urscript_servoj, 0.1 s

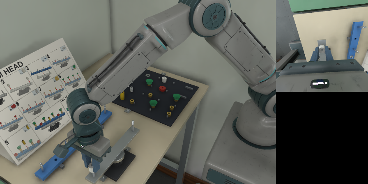R joints -40 40 11 91 -9 51 -35, 445 410 108, 0 -1 -100, 100 -1 0, 20. Torso joints 565. Base. Camera 97 761 738, 40 -69 -60, -86 -51 2
servoj([-0.6937, 0.6999, 0.1849, 1.5800, -0.1640, 0.8828, -0.6175])
rq_move(208)
set_torso([0.565])
set_base([0.000, 0.000, 0.0000])

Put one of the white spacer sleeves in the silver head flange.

servoj([-0.6929, 0.7062, 0.1849, 1.5845, -0.1644, 0.8715, -0.6181])
rq_move(255)
set_base([0.000, 0.000, 0.0002])
